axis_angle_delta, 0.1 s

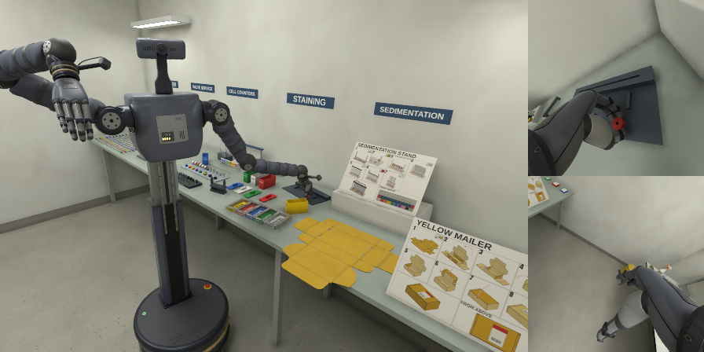R 425 -331 600, 0 0 -100, 100 0 0, 96, tips 15 -12 123, 21 106 124, 4 106 125, -13 107 122, -28 104 102. L 150 779 24, 0 0 -100, 48 -88 0, 18, tips 15 -30 124, 24 -63 125, 6 -63 125, -10 -40 59, -21 -40 53. Base. Camera 1329 -379 777, -76 54 -36, 57 82 2

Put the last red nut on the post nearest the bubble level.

right position: 0.0 0.0 0.0; thumb: 0.0 0.0 0.0
left position: 0.0 0.0 2.0; gripper: 0.3; thumb: 0.1 -1.1 -0.3; index: -0.1 0.7 -0.2; middle: 0.0 0.5 -0.2; ring: 0.0 -0.1 -0.2; little: 0.0 0.0 -0.1
base: 0.0 0.0 0.0
